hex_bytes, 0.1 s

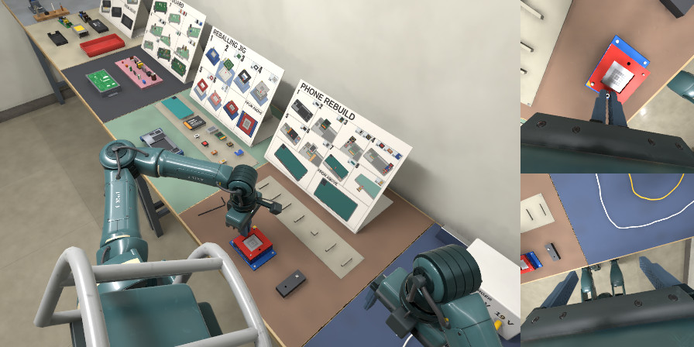R 240 618 213, 0 100 0, 59 0 -81, 110. L -31 832 559, 1 100 0, -50 1 -87, 6. Base. Camera 890, 1 73 68, 100 -1 0

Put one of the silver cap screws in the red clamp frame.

800800800800800800000801800808800800800FF4800800800
